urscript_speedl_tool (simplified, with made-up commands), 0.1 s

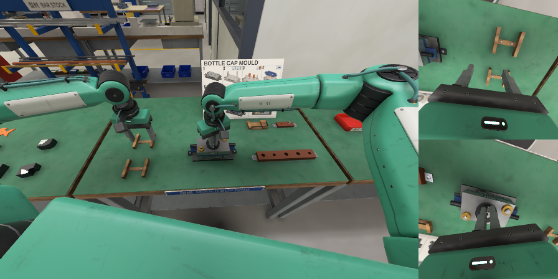R 17 444 354, 0 100 0, -89 0 -46, 8. L -255 407 348, -1 100 -1, -100 -1 -5, 67. Camera 544, 0 77 64, 100 0 0

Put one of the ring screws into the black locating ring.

right: speedl(in_tool([0.001, -0.001, 0.011, 0.00, 0.00, 0.00]), a=5)
right: rq_move(255)
left: speedl(in_tool([0.000, 0.000, 0.000, 0.00, 0.00, 0.00]), a=5)
left: rq_move(99)
